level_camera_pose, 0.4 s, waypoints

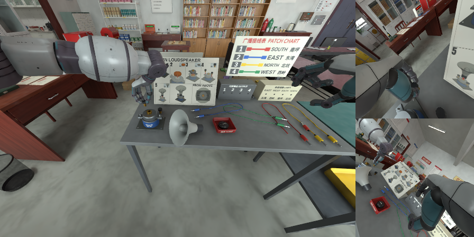R 423 197 353, -13 89 44, -47 -44 76, 38, tips 22 18 144, 22 98 145, 9 54 93. L -193 381 593, 0 100 0, 92 0 -39, 14, tips 21 -43 152, 31 -78 154, 5 -78 153. Base. Camera 1273, 0 66 75, 100 0 0
R606549338487589544453456576038t500500500i500500500m500500500 L452595398500600500592500461014t500500500i500500500m500500500 B500500500

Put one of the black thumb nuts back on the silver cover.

R606549338487589543454456577038t500501500 L450587386499600499600501495000t505467486i498523492m501511496
